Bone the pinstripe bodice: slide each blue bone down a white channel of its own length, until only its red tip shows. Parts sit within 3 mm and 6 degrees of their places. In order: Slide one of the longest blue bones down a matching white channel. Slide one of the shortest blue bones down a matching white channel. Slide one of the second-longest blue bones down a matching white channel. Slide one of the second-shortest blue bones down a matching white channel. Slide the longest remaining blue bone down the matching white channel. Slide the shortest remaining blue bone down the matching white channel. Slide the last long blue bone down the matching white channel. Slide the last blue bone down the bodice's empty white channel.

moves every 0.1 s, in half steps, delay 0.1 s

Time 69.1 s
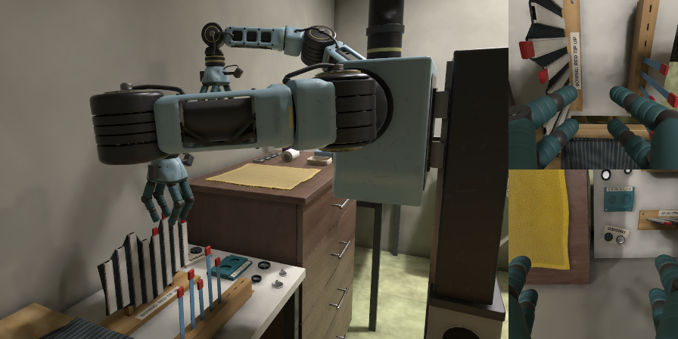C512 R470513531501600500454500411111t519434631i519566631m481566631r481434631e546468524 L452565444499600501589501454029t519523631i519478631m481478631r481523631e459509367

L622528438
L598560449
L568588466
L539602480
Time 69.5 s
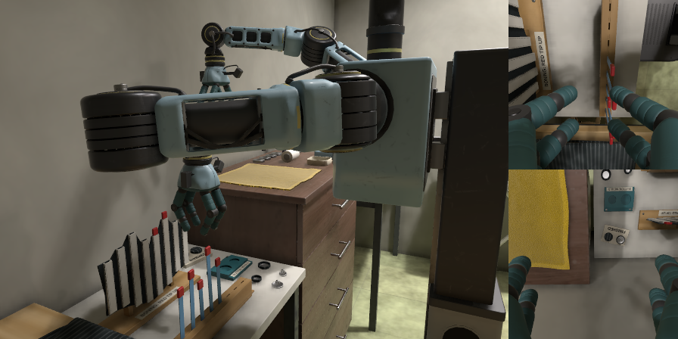C512 R470513531500600500454500411111t519434631i519566631m481566631r481434631e546468523 L470569434499600500589501454029t519523631i519478631m481478631r481523631e461510358

L520598490
L509580496
L505558497
L504534499
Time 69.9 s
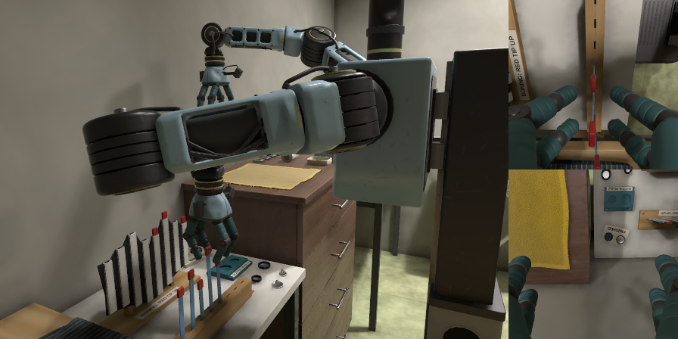C512 R470513531501600500454500411111t519434631i519566631m481566631r481434631e546468523 L474584432500600500589500454029t519523631i519478631m481478631r481523631e462517358

L504516497
hold
hold
hold
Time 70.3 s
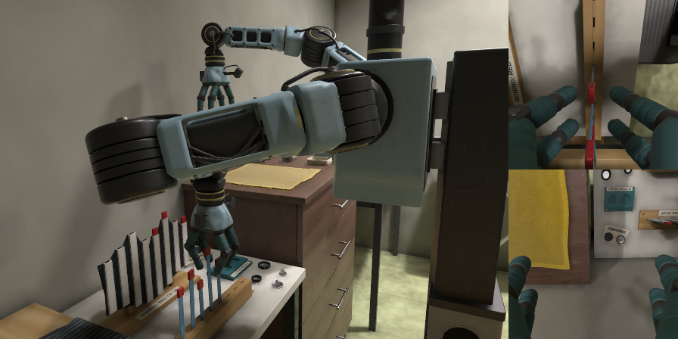C512 R470513531500600500454500411111t519434631i519566631m481566631r481434631e546468523 L475588432500600500589500454029t519523631i519478631m481478631r481523631e462519358

hold
hold
L502498502
L500498502
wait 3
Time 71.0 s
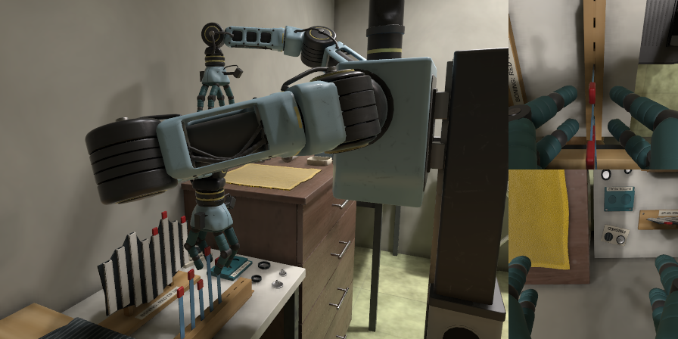C512 R470513531500600500454500411111t519434631i519566631m481566631r481434631e546468523 L474588432500600500589500454029t519523631i519478631m481478631r481523631e462519358

L502500500
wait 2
Lt500487500i500509501
hold
Li500510500
Li500508499
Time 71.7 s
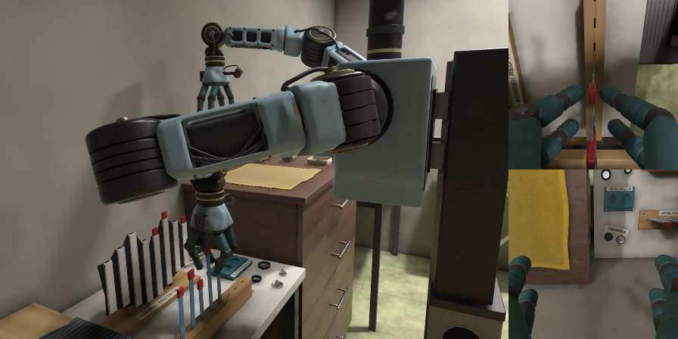C512 R470513531500600500454500411111t519434631i519566631m481566631r481434631e546468523 L474588432500600500589500454012t519512632i519484632m481478631r481523631e462519358

Li500505499
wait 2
Lt500499499i500503499
Lt500498499
Li500504498
Lt500497499i500505498
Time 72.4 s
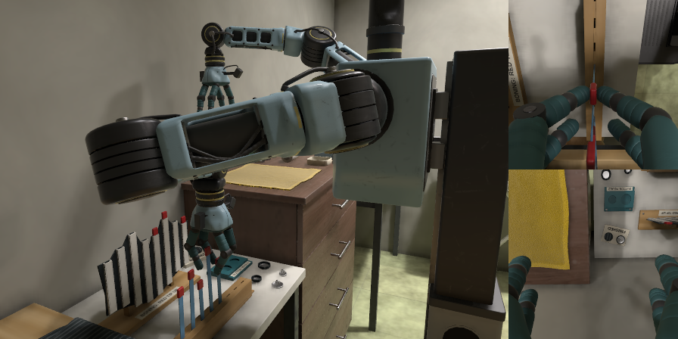C512 R470513531500600500454500411111t519434631i519566631m481566631r481434631e546468523 L474588432500600500589500454004t519510631i519490631m481478631r481523631e462519358

hold
Li500505498
hold
L502494500
L502466500e498482498
L500432500e496466499
L496394503e494450501
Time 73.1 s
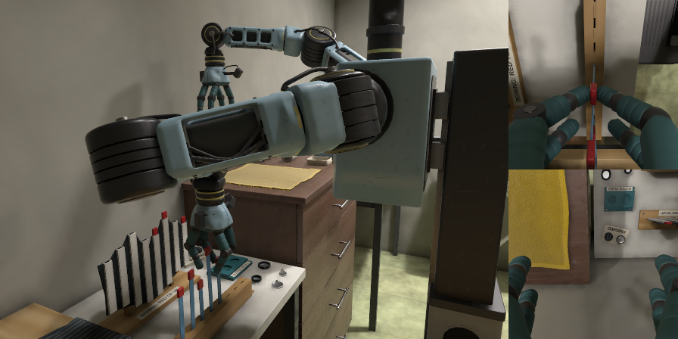C512 R470513531501600500454500411111t519434631i519566631m481566631r481434631e546468523 L474587432500600500589500454003t519509631i519491631m481478631r481523631e462518358

L492372510
L481362528
L473362546
L462368565
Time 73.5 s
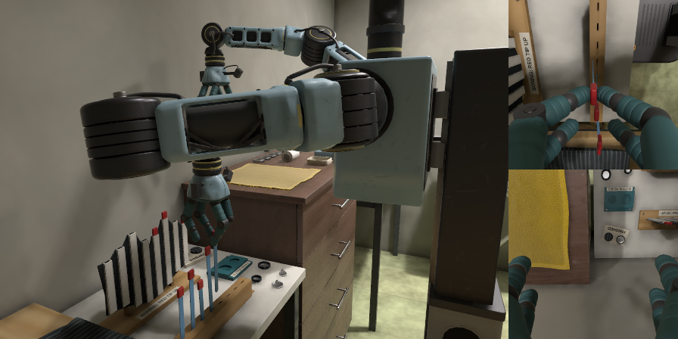C512 R470513531501600500454500411111t519434631i519566631m481566631r481434631e546468523 L473570434499600500589501454003t519509631i519491631m481478631r481523631e461510358

L455376579
L445388591
L438400598
L427418603e506456609
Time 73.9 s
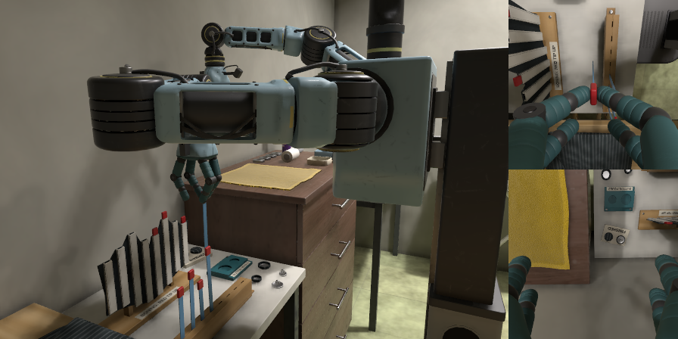C512 R470513531501600500454500411111t519434631i519566631m481566631r481434631e546468523 L466551445500600500589500454003t519509631i519491631m481478631r481523631e459503369

L417436605
L415462593
L420486578
L434502554
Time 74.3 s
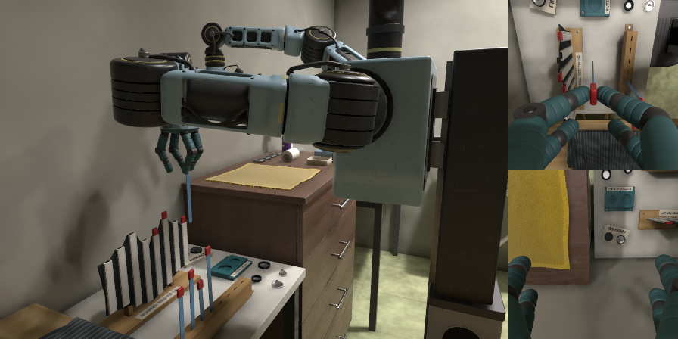C512 R470513531500600500454500411111t519434631i519566631m481566631r481434631e546468523 L454539461501600499589499454003t519509631i519491631m481478631r481523631e460497386

L450510535
L469510519
hold
hold
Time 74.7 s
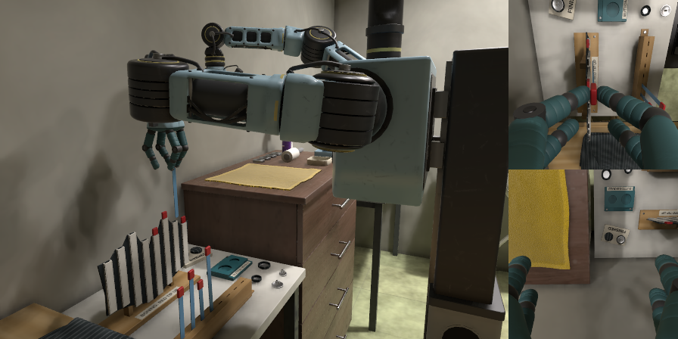C512 R470513531500600500454500411111t519434631i519566631m481566631r481434631e546468524 L445540468501600499589499454003t519509631i519491631m481478631r481523631e463497395

hold
hold
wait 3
L503500495
hold
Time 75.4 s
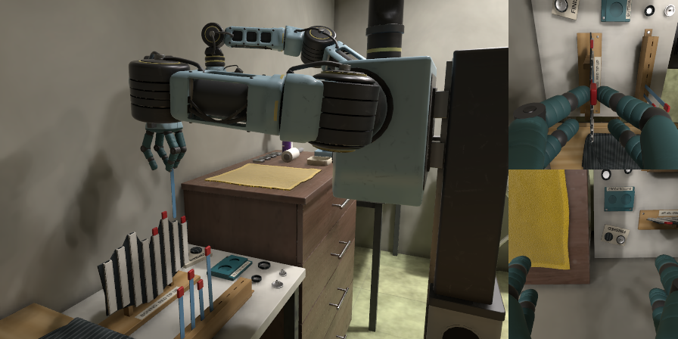C512 R470513531500600500454500411111t519434631i519566631m481566631r481434631e546468524 L444541469500600500589500454003t519509631i519491631m481478631r481523631e463497395

hold
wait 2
L500504498
L498508500
L498512500
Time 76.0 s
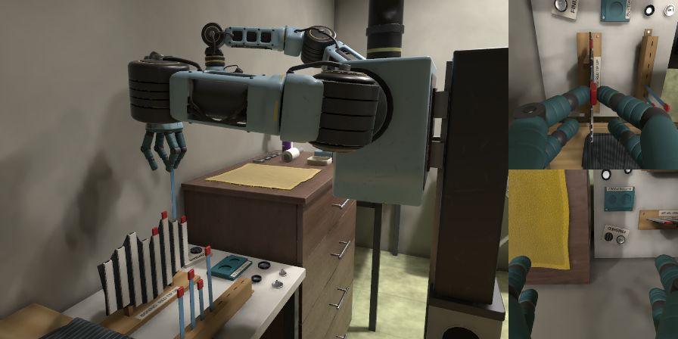C512 R470513531500600500454500411111t519434631i519566631m481566631r481434631e546468524 L444541469500600500589500454003t519509631i519491631m481478631r481523631e463498395

L500514500
L502514498
L502514498
L502512498
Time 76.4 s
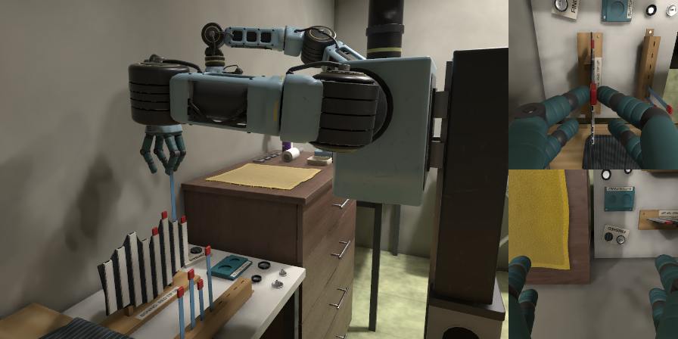C512 R470513531500600500454500411111t519434631i519566631m481566631r481434631e546468524 L444543469500600500589500454003t519509631i519491631m481478631r481523631e463499395

hold
hold
hold
hold
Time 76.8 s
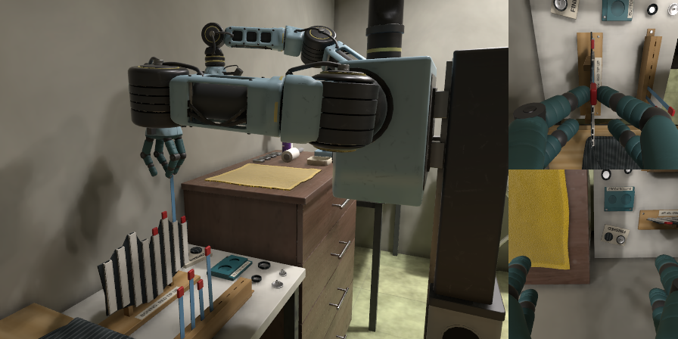C512 R470513531500600500454500411111t519434631i519566631m481566631r481434631e546468524 L443545469500600500589500454003t519509631i519491631m481478631r481523631e462499395

L502520498
L500542498
L500572498
L500592498e498540500
L502606498e498542502
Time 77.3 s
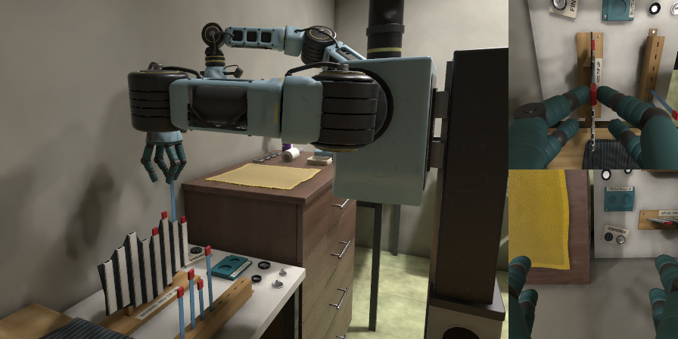C512 R470513531500600500454500411111t519434631i519566631m481566631r481434631e546468524 L443550469500600500589500454003t519509631i519491631m481478631r481523631e462502395

L502610498
L502604498
L502590498
L504570497
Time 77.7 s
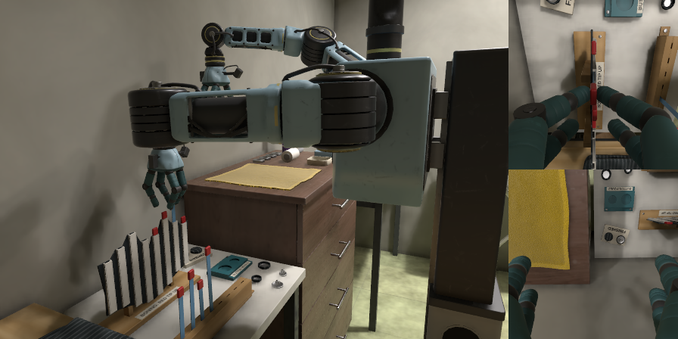C512 R470513531500600500454500411111t519434631i519566631m481566631r481434631e546468523 L443566469500600500589500454003t519509631i519491631m481478631r481523631e462509395

L504548497
L502526498
hold
hold
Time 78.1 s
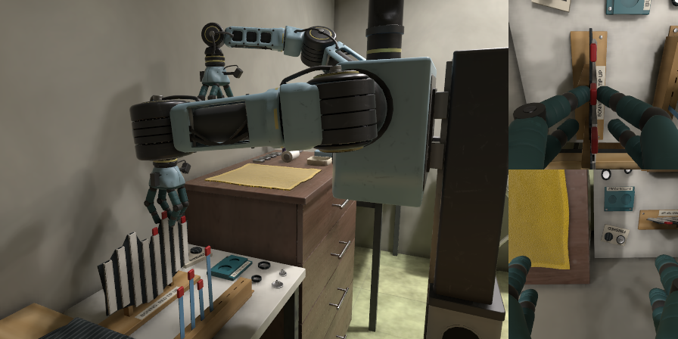C512 R470513531500600500454500411111t519434631i519566631m481566631r481434631e546468523 L443576469500600500589500454003t519509631i519491631m481478631r481523631e463513395

hold
hold
L502498498t500500501i500499500
L502490498t500499500i500499500
L502464498t500502500i500498500m500498500r500502500
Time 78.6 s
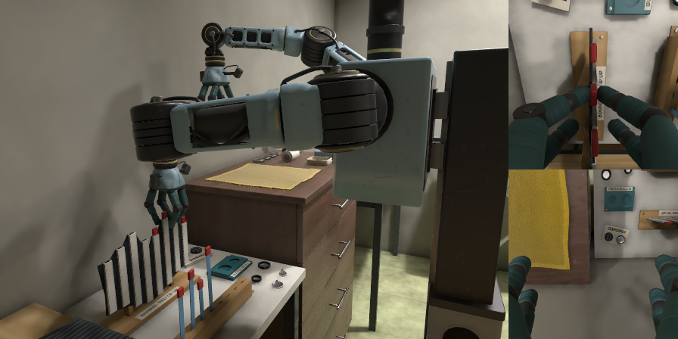C512 R470513531500600500454500411111t519434631i519566631m481566631r481434631e546468523 L443576469500600500589500454004t519510632i519490631m481478631r481523631e463513395

L503434495t500504499i500496500m500495500r500505500
L514412477t500513499i500488500m500492500r500508500
L530408455t500511500i500489500m500497500r500503500e484456452
L548432425m500502500r500498500
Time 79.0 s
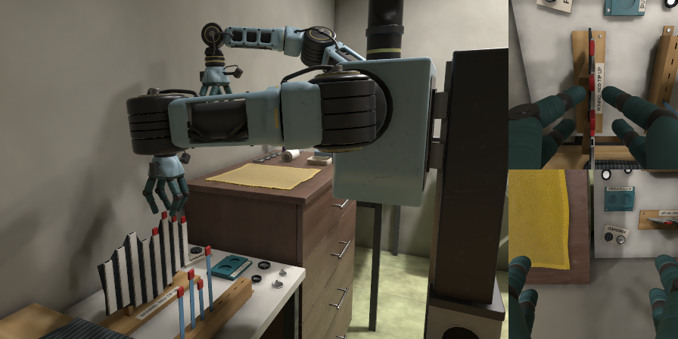C512 R470513531500600500454500411111t519434631i519566631m481566631r481434631e546468523 L444567468500600500589500454019t519518631i519483631m481472631r481528631e462510393

L563462399m500505500r500494500
L572492381
L576508374m500503500
L580518371
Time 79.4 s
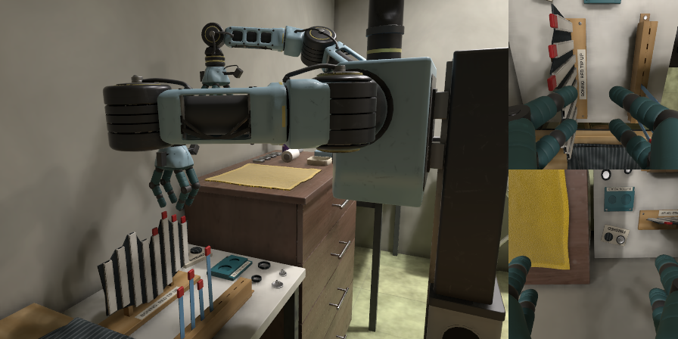C512 R470513531500600500454500411111t519434631i519566631m481566631r481434631e546468523 L453561453499600501589501454029t519522631i519478631m481476631r481524631e459506379

L580524373e514510379
L581536375e522508385
L574548383
L559562408
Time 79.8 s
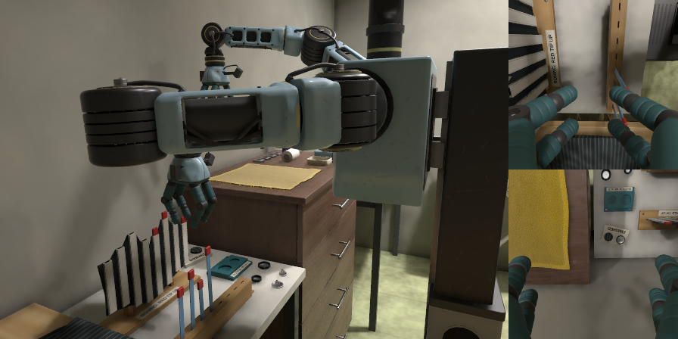C512 R470513531501600500454500411111t519434631i519566631m481566631r481434631e546468523 L464565434499600501589502454029t519522631i519478631m481477631r481523631e461508360

L541572439
L524568467
L513556485
L507536494
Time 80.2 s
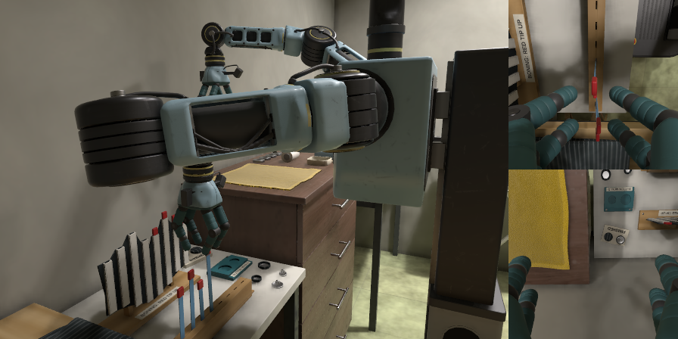C512 R470513531501600500454500411111t519434631i519566631m481566631r481434631e546468523 L470575425499600500589501454029t519522631i519478631m481478631r481523631e464511349

hold
hold
hold
hold
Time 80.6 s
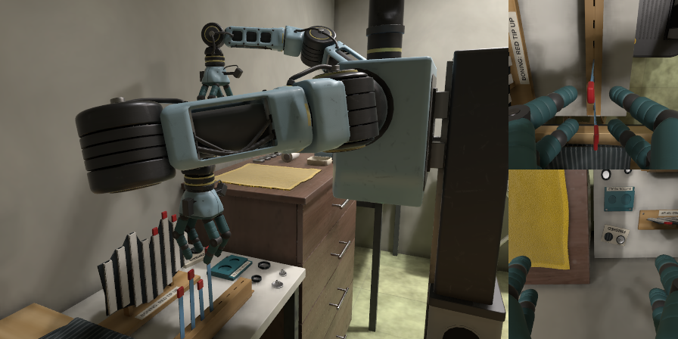C512 R470513531500600500454500411111t519434631i519566631m481566631r481434631e546468523 L471578424500600500589500454029t519522631i519478631m481478631r481523631e464513349

hold
hold
hold
L500498502
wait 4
Lt500487500i500508501
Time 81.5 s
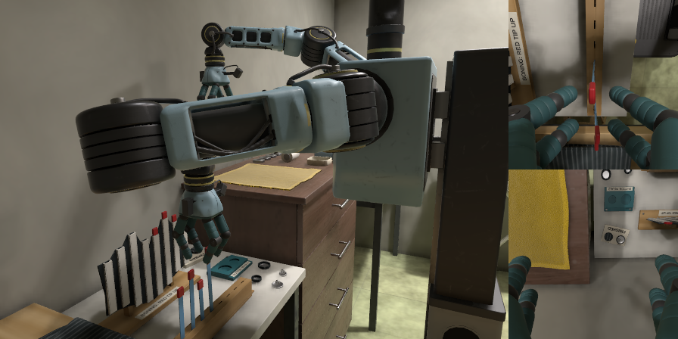C512 R470513531500600500454500411111t519434631i519566631m481566631r481434631e546468523 L470578425500600500589500454029t519522631i519478631m481478631r481523631e464513349

hold
Li500509501
Li500508500
Li500506499
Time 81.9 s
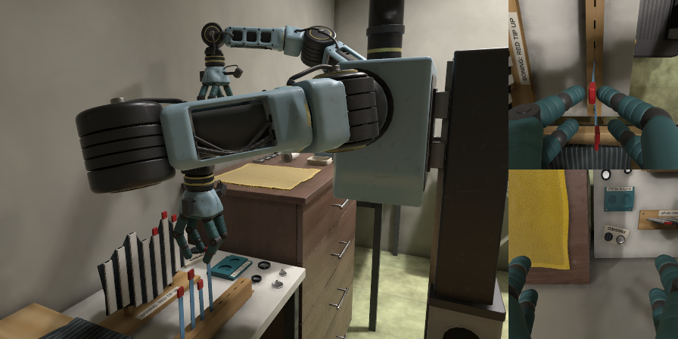C512 R470513531500600500454500411111t519434631i519566631m481566631r481434631e546468523 L470578425500600500589500454008t519510631i519486632m481478631r481523631e464513349

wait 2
Li500503499
Li500504499
Li500505498
Lt500499499i500505498
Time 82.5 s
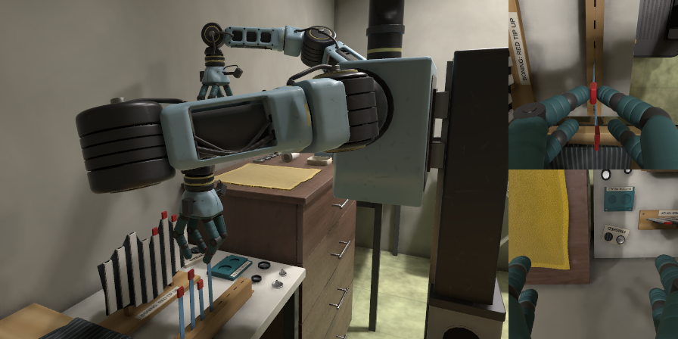C512 R470513531500600500454500411111t519434631i519566631m481566631r481434631e546468523 L470578425500600500589500454004t519510631i519490631m481478631r481523631e464513349

Lt500498499i500505498
Lt500497499
hold
L502494500
L502466500
L502434500
L496398501
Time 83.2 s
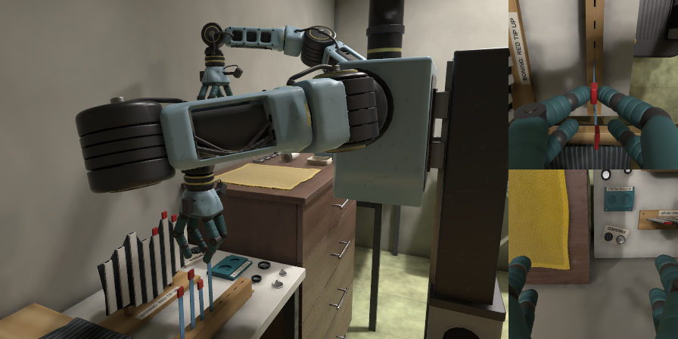C512 R470513531501600500454500411111t519434631i519566631m481566631r481434631e546468523 L470576425500600500589500454003t519510631i519491631m481478631r481523631e464512349

L489374504
Re494502499 L471362508e496446509
L453360510e495442515
L435366513
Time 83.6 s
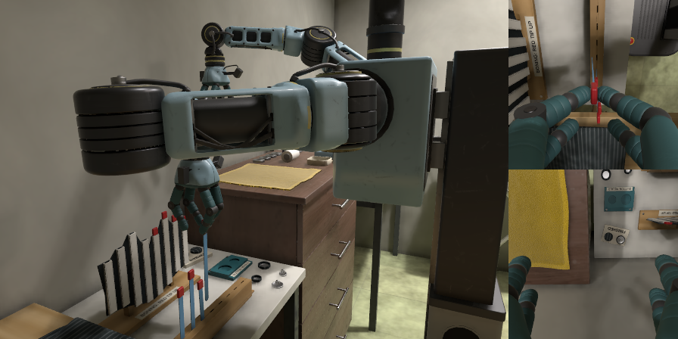C512 R470513531501600500454500411111t519434631i519566631m481566631r481434631e546468523 L469560425500600500589501454003t519510631i519491631m481478631r481523631e464507349

L421372514
L408382519
L396392521
L387408527
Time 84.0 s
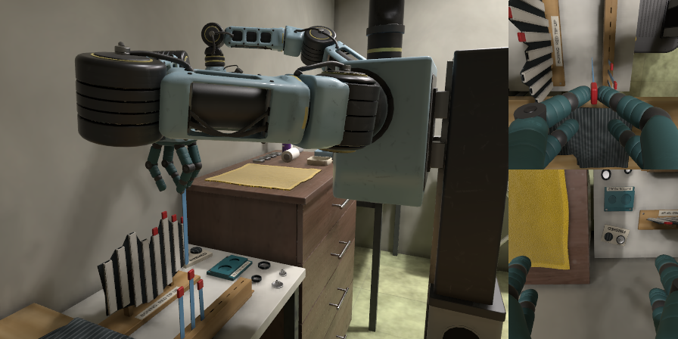C512 R470513531500600500454500411111t519434631i519566631m481566631r481434631e546468523 L457540427500600500589500454003t519510631i519491631m481478631r481523631e463499352

L380424531
L386446533
L399466533
L420484529
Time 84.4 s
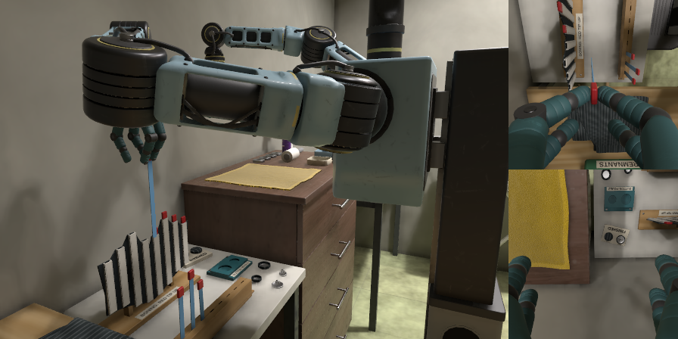C512 R470513531500600500454500411111t519434631i519566631m481566631r481434631e546468523 L439528432501600500589499454003t519510631i519491631m481478631r481523631e461494362

L443494522
L466500513
hold
hold
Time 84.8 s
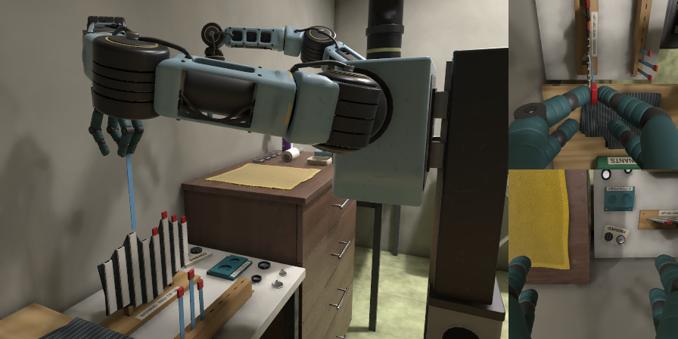C512 R470513531500600500454500411111t519434631i519566631m481566631r481434631e546468524 L428526436501600500589499454003t519510631i519491631m481478631r481523631e460493370

hold
hold
hold
L504504499e500496502
L504508499
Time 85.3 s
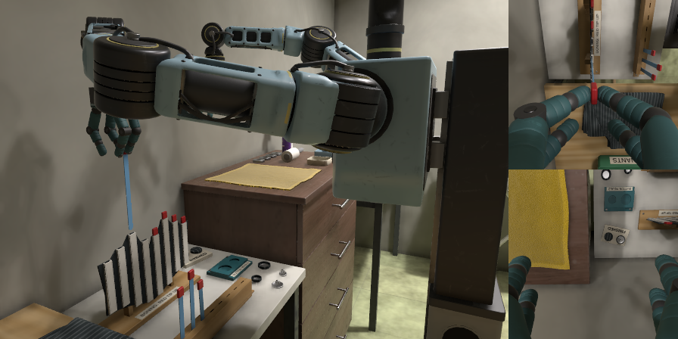C512 R470513531500600500454500411111t519434631i519566631m481566631r481434631e546468524 L427526436500600500589500454003t519510631i519491631m481478631r481523631e460493370

L504512499
L504512499
L504514499
L504514497
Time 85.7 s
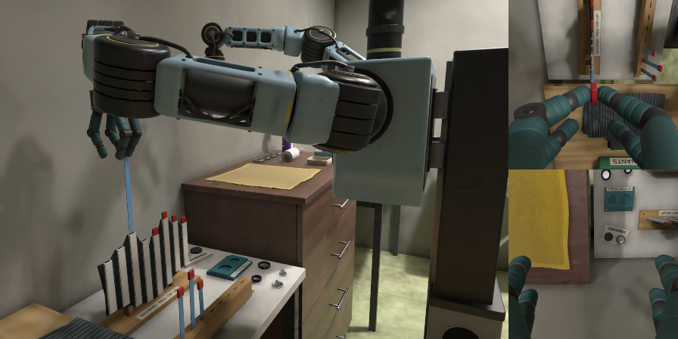C512 R470513531500600500454500411111t519434631i519566631m481566631r481434631e546468524 L428527436500600500589500454003t519510631i519491631m481478631r481523631e460493370

L504512497
hold
hold
L502500500
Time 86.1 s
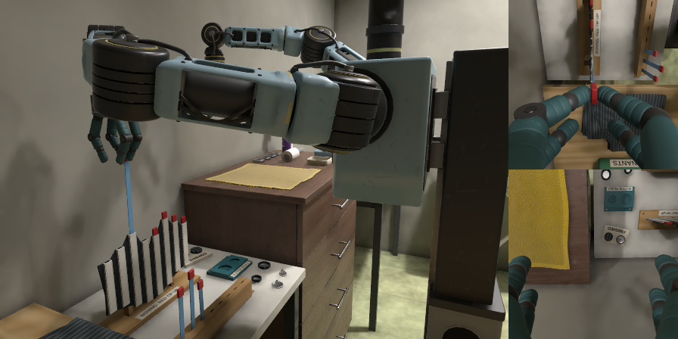C512 R470513531501600500454500411111t519434631i519566631m481566631r481434631e546468524 L428529436500600500589500454003t519510631i519491631m481478631r481523631e460494369

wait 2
L498526502
L495556503
L493594504
L494622501
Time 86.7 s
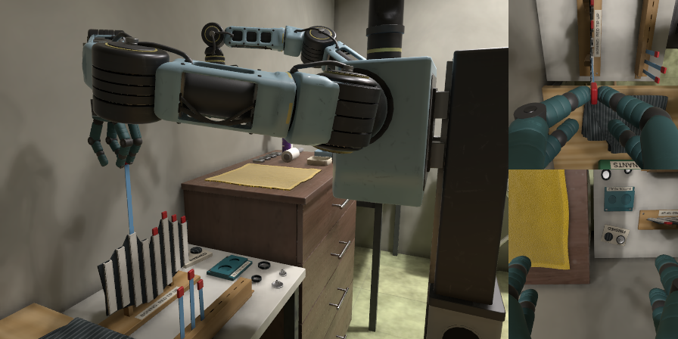C512 R470513531500600500454500411111t519434631i519566631m481566631r481434631e546468524 L427533437500600500589500454003t519510631i519491631m481478631r481523631e460495369

L498638500e498552488
L502644500
L504636499
L504622497
